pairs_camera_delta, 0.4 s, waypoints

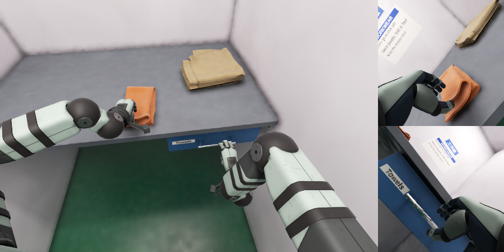R 134 101 757, -9 -18 98, -9 -98 -19, 37, tips 13 15 105, 17 64 105, 3 65 105, -10 64 103. L -202 -37 669, -3 32 95, 7 94 -32, 32, tips 13 -17 104, 17 -61 106, 3 -62 105, -11 -61 102. Base. Head 6 49. Camera 1375, 0 -66 -75

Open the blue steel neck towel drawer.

R: position x=-5 y=-22 z=+47 rotation rx=-0.1 ry=-0.4 rz=-0.4 grip=+1 thumb thumb_x=+0 thumb_y=+0 thumb_z=+0 index index_x=+0 index_y=+0 index_z=+0 middle middle_x=+0 middle_y=+0 middle_z=+0 ring ring_x=+0 ring_y=+0 ring_z=+0 | L: position x=+0 y=+0 z=+0 grip=-1 thumb thumb_x=+0 thumb_y=+0 thumb_z=+0 middle middle_x=+0 middle_y=+0 middle_z=+0 ring ring_x=-1 ring_y=+0 ring_z=+0 | base forward=+0 left=+0 turn_left=+0.0
